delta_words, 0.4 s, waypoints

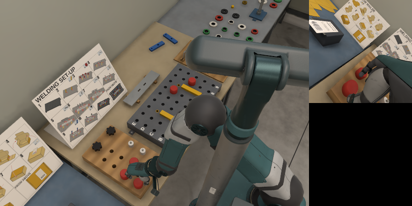R -65 1134 462, 0 100 -1, -92 1 40, 34, tips 16 13 124, 15 80 126, 6 43 74. Base. Camera 2050, 0 80 60, 100 0 0

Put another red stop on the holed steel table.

R down 30 tipaway 0 close 1t500499500i500500500m500500499 B500500500
